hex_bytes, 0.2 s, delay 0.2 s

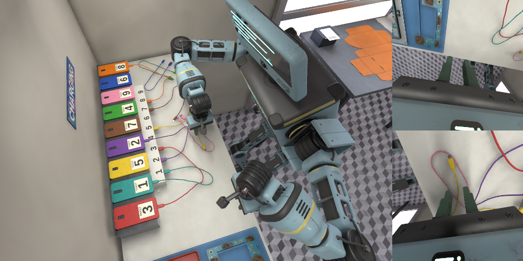R 16 930 573, 0 100 -1, -93 -1 -37, 25. L 144 765 201, -1 100 -2, -27 2 96, 23. Base. Camera 1857, 0 85 53, 100 0 0

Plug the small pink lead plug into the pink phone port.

75088E7F27FD807BECC5F800800800800800800C9E800800800
